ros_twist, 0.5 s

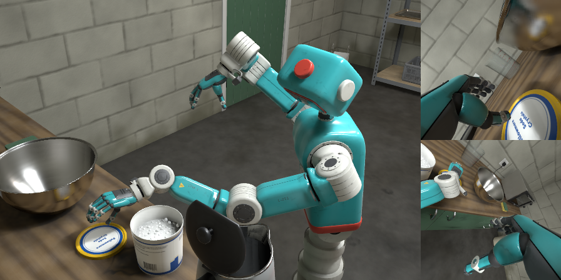R 338 -22 1146, 1 0 -100, 100 -4 1, 63, tips 10 -8 81, 14 69 82, 3 70 83, -8 70 80, -19 69 68. L 585 184 964, 55 33 -77, -67 -38 -64, 39, tips 10 -6 82, 14 -55 83, 3 -56 83, -8 -57 80, -19 -59 72. Camera 330 919 1585, 0 -87 -49, -100 0 -1

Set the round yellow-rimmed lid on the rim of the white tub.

right_twist: {linear: {x: 0.000, y: 0.000, z: 0.000}, angular: {x: 0.00, y: 0.00, z: 0.00}}
right_gripper: {position: 0.063}
right_thumb: {thumb_x: 0.000, thumb_y: 0.000, thumb_z: 0.000}
right_index: {index_x: 0.000, index_y: 0.000, index_z: 0.000}
right_middle: {middle_x: 0.000, middle_y: 0.000, middle_z: 0.000}
right_ring: {ring_x: 0.000, ring_y: 0.000, ring_z: 0.000}
right_little: {little_x: 0.000, little_y: 0.000, little_z: 0.000}
left_twist: {linear: {x: 0.016, y: 0.017, z: -0.053}, angular: {x: 0.09, y: 0.05, z: -0.01}}
left_gripper: {position: 0.026}
left_thumb: {thumb_x: 0.001, thumb_y: -0.006, thumb_z: -0.001}
left_index: {index_x: 0.000, index_y: 0.004, index_z: -0.002}
left_middle: {middle_x: 0.000, middle_y: 0.005, middle_z: -0.001}
left_ring: {ring_x: 0.000, ring_y: 0.004, ring_z: 0.000}
left_little: {little_x: 0.000, little_y: 0.009, little_z: 0.000}
